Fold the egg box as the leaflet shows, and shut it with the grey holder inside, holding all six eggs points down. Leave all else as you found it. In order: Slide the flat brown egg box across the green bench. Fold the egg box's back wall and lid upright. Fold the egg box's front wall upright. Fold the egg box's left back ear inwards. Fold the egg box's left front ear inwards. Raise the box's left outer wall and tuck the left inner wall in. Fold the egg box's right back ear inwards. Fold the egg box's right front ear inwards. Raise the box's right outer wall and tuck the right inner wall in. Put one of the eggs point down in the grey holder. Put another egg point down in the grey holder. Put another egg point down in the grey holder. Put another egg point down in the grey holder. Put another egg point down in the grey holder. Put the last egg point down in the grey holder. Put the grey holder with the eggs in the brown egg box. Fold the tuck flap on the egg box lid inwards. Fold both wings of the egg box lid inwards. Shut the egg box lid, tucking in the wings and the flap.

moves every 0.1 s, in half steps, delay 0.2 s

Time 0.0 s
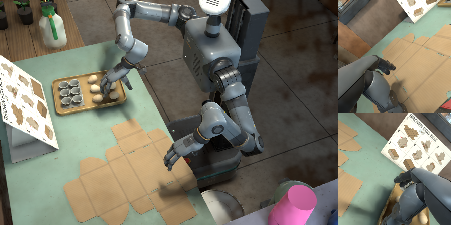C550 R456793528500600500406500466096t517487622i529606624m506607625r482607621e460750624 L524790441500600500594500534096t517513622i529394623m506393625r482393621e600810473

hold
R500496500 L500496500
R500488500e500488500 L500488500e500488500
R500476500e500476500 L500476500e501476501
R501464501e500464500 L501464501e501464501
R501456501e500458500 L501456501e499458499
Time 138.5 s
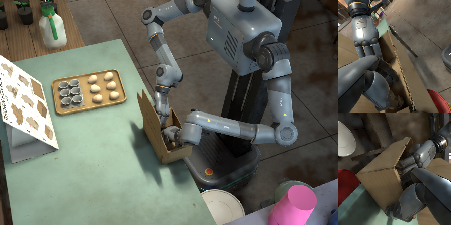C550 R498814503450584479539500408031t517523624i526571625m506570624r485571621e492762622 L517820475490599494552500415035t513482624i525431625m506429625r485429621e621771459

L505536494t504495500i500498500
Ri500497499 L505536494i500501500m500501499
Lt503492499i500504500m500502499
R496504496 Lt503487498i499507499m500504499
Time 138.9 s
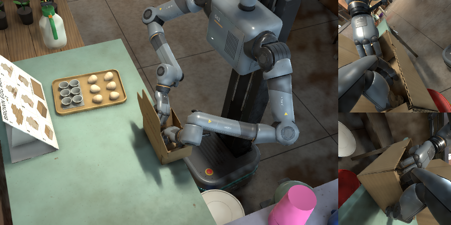C550 R499814504450584478539499408031t517523623i526571625m506570624r485571621e492762622 L518821474488599493551500414034t514480623i526429624m506429625r485429621e621770459

Lt504484497i499509499m500504499
Rt500502500i500499500m500499500r500497500
R494502500496502499500t500505500i500501500m500496500r500495500 Lt504487498m500501500
R493500502490506496500r500495500 Lt502497500i500505500m500499500
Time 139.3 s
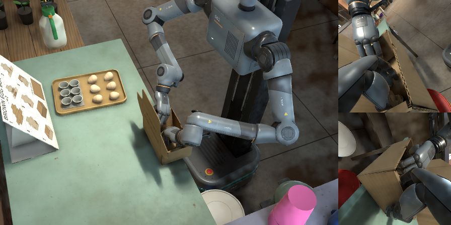C550 R499814504450584478539500408030t517523624i526570624m506570624r485571621e492762622 L518821474488599494551501414031t514478623i526428624m506433624r485429621e621771459

R492500503486510495500t500505500m500496500r500495500 Lt500503501i500502500m500498500
R492500503481512494500t500504499i500497500m500499500r500498500 Lt500505502i500501501
R492502506480514493500t501518494i499488497m500494497 Lt500507502i500500501m500498501
R492502506480514493500t503531487i498481495m500490496r500496498 Lt500508502m500498501
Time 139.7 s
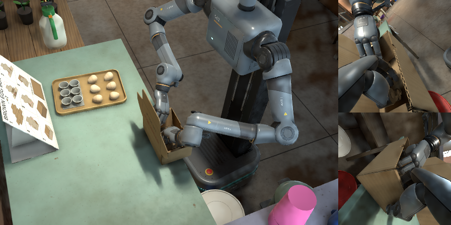C550 R498814505451583475535492407026t517527624i526572625m506568625r486565621e495765626 L517821475487599496551503414017t517466621i525432623m506433624r485429621e621771459

R493500505481512494500t504534484i498480493m500487495r501491497 Lt500509502i500500501
R495500503484510497500t505532485m500486495r501489496 Lt500510502i500499501
R493500502490508499500i499482494m500485495r501489496
Rt507531485r501488496 Lt500510503
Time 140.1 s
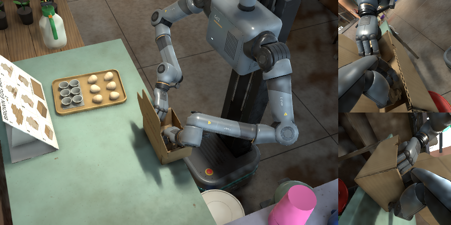C550 R498814506453582467525477406016t516534622i525566624m506567624r486568622e504772632 L517821475487599496551503414018t517465621i526432623m506431624r485429621e621771459

hold
Lm500499500
hold
hold
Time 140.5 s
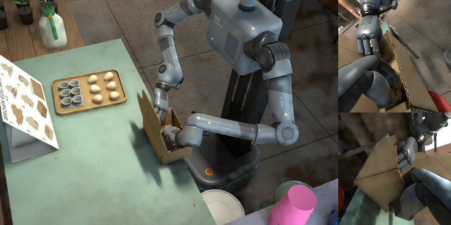C550 R498814506453581465523473407015t515534622i525565624m506567625r485569622e507774633 L517821474487599496551503414019t517466621i526431623m506430624r485429621e621771459

Rt504518493i499490497m500491497r501493498 Lt500510502
Rt500502500i500499500m500499500r500499500 Li500499501
Rt500499500i500501500m500501500r500501500
Rt500498500i500501500m500501500r500501500
Rt500498500i500501500m500501500r500501499
Rt500497500i500501500m500501500r500501499
Rt500497500i500502499m500502499r500502499
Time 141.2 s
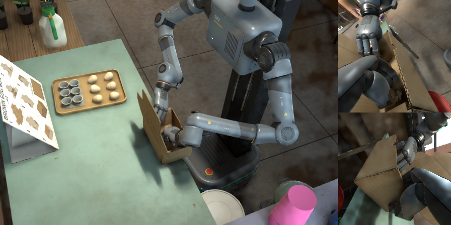C550 R497814506452581465523473407020t515533622i525568624m506570626r485572622e507774634 L517821475487599496551503414020t517467621i526431623m506430624r485429621e621771459

hold
R497502495504498501500
R499504492517490505500
R501508487526484507500m500499499
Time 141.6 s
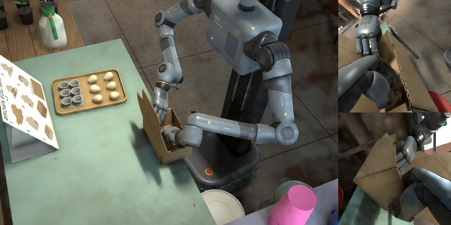C550 R497813506452580465522472406026t515530622i526571624m506573625r485575622e507774634 L517821475487599496551503414020t517467621i526431623m506430624r485429621e621771459

R500510484530482508500i500498500m500499500r500498500
R502508486529482510500m500498500
R502508486527482508500t502496502i500502501m500501500
R502508489524486506500t503503500i500500501m500499499r500495500
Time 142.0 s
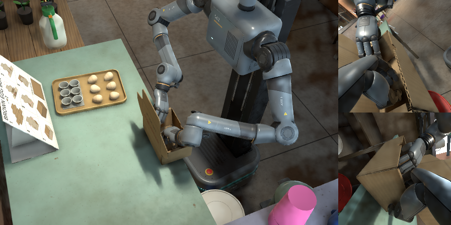C550 R498814505451583473533489406026t515529622i526571624m506573624r485574621e497767627 L517821475487599496551503414020t517467621i526432623m506430624r485429621e621771459

Rt503510498i500498500m500498499
Rt502513497i500495499m500497499
Rt501511498m500497500r500498500
Rt501507498
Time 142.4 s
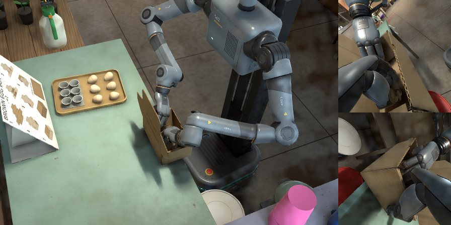C550 R498815504448583481542505409028t516527623i526572625m506572624r485570621e490760620 L517821475487599496551503414020t517467621i526431623m506430624r485429621e621771459

Rt501505499i500498500r500499500
R498500493497502497500t502512497i500494499m500498500
R497498497488506495500t503525491i499487497m500495498
R496496499480512493500t505536484i498480494m500491497
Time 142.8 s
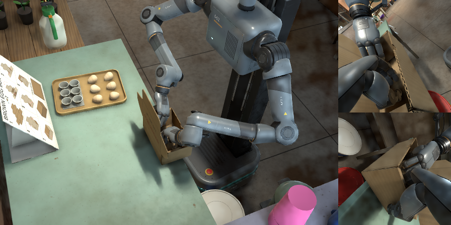C550 R498816505448584481542505409025t515529623i526571624m506569624r486568621e490760620 L517821475487599496551503414020t517467621i525432623m506430624r485429621e621771459

R494496500474516490500
R496492499471516490500t506534484i498480493m500490497r500497500
R497490497471516493500i499482494m500490497r500496500
R500488497473514495500t506527487i499487496m500489497r501492497
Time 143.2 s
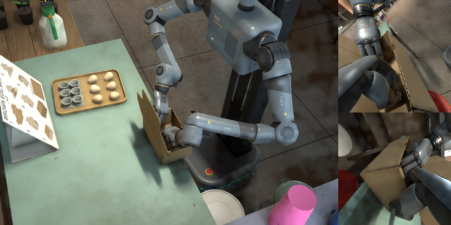C550 R497815506451584475534492406014t514536621i525566624m506566623r486567621e496765626 L517821475488599496551503414020t517468621i525432623m506430624r485429621e621771459

R497488500476512494500r501490497
R497488500481510497500t506528486i499488496m500488496r501489496e538524520
Rt507530485i499488495m500487495r501489496 Li500498501
R493492499
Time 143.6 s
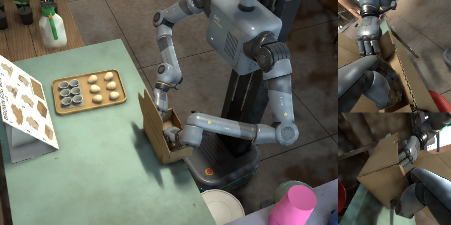C550 R497815506453581465523473407004t514540621i525558622m506563624r485569622e506774633 L517821474488599495551502414021t517468621i525432623m506429624r485429621e621771459

R492492501497504500500
L507534495t500507502
Li500499501m500501500
Lt500506502
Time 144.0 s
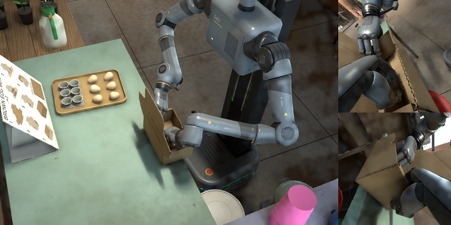C550 R497815506453580463522470407004t513541621i525558622m506564624r485570622e508775634 L517821474488599495551502414020t517468621i525432623m506429624r485429621e621771459

R493496499501500501500t507525488i499492497m500490496r501492497
R494506498510494504500t506518493i500496499m500492497
R496512499514494505500t505512496i500499500m500494498r500494498 Lt500507502
R499514499510496504500t505508498i501500500r500495498 L507534493
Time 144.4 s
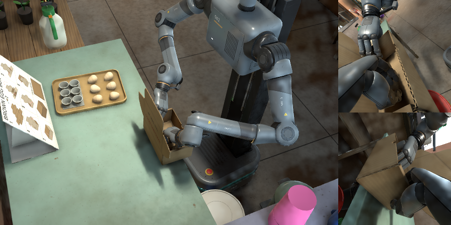C550 R497815506453581465523473407004t513541621i525558623m506564624r485570622e507774634 L517821474488599495551502414020t517468621i525432623m506430624r485429621e621771459

R497520500506498500500t504505499i500501500m500495498 Lt500507502i500497501m500499500
R497526500t504503499r500495498
R497528500m500494498
Rr500497499
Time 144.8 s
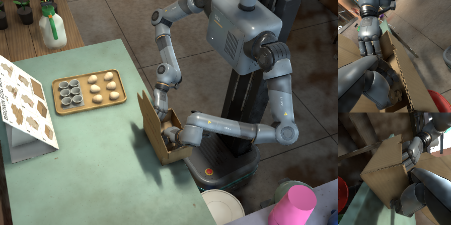C550 R497816506452581468528479406006t515540622i525561624m506564624r485569621e503771632 L517821474488599495551502414020t517468621i525433623m506430624r485429621e621771459

R496516499t502506498i500496499m500494498 Lt500506502i500498501m500501500
Rt503509497i500495499m500493498 Li500499501
Rt503510497
Rt502506499i500498500m500496499r500498500
R496518502t500501500i500501500m500500499r500499500
R494520500t500499500i500502500m500501500r500501500 Lt500507502i500498501
R494524500t501498500i500502500m500502500r500502500 Lm500499500
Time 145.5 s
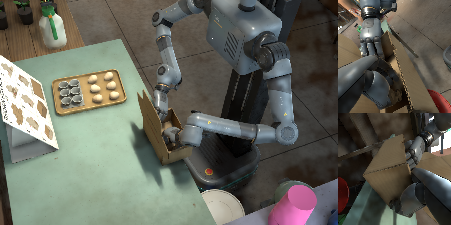C550 R497817506452581467528479406006t515539622i525559623m506563624r486568620e503771632 L517821474488599495551502414020t517468621i525432623m506430624r485429621e621771459

R494524500i500502500 Lt500508502
Ri500501500 Li500498502
Ri500499500r500499500
Rm500498500r500498500 Lt500507502
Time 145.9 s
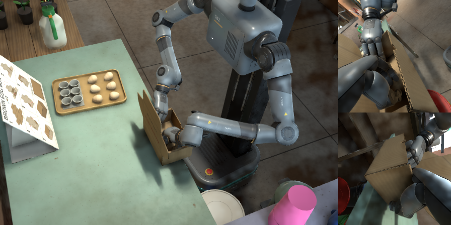C550 R498818506453582468527479406010t515537622i525562624m506565624r485570621e503772631 L517821474487599495551502414020t517468621i525432623m506430624r485429621e621771459

Rr500496500
Rr500496500 L507534493t500507502
Rt500500499
Rr500497499
